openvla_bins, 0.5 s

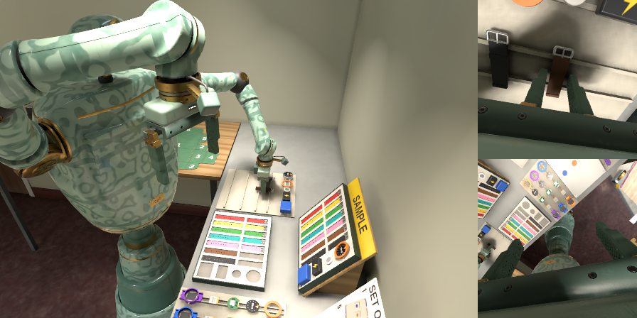R -87 3 549, 3 85 53, -64 43 -64, 110. L 110 124 1374, 1 84 54, -17 54 -83, 31. Base. Camera 885, -1 -84 -55

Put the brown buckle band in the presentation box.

128 128 128 128 128 128 255 128 128 129 129 128 127 41 128 128 128
